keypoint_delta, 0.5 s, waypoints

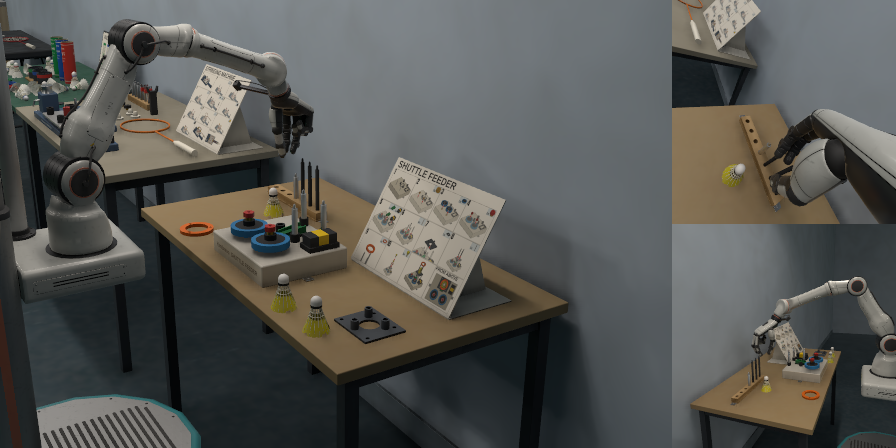R -149 659 2443, 0 100 -1, 37 1 93, 28, tips 21 42 176, 34 91 178, 9 91 178, -14 57 94, -30 55 84. Base. Camera 875, 0 35 94, 100 0 0

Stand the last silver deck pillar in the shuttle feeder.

R517557587504501502507498511t500500500m500500500r500500500l500501500 B500500500
